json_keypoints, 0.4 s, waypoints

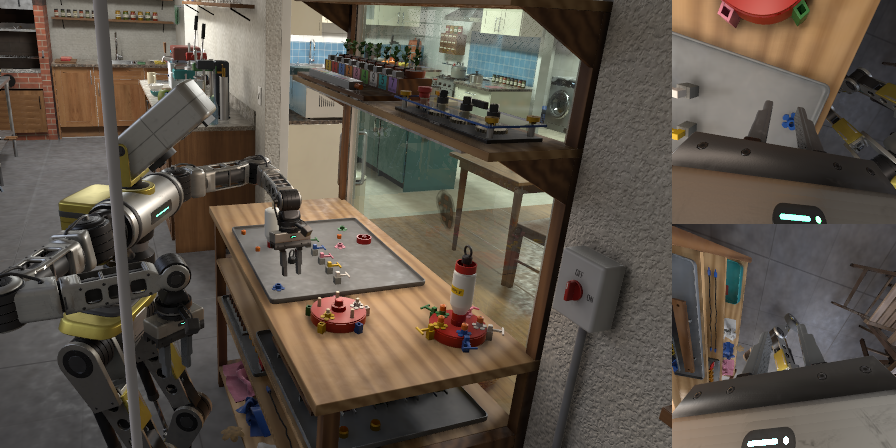R 297 -362 101, 0 0 -100, -50 -87 0, 37. L 411 191 77, 10 -14 -99, -83 -55 0, 32. Base. Camera 736 -1314 796, -12 93 -35, 99 15 5
{"right": {"points": [297.3, -361.8, 221.1, 311.3, -337.0, 101.1, 283.0, -386.3, 101.1]}, "left": {"points": [399.4, 208.3, 194.9, 389.4, 177.1, 76.7, 432.3, 205.6, 76.7]}, "base": [0.0, 0.0, 0.000]}

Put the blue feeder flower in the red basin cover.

{"right": {"points": [297.2, -361.6, 221.5, 311.4, -337.0, 101.5, 283.0, -386.2, 101.5]}, "left": {"points": [359.0, 225.9, 163.4, 345.8, 195.8, 45.2, 391.0, 220.5, 45.1]}}
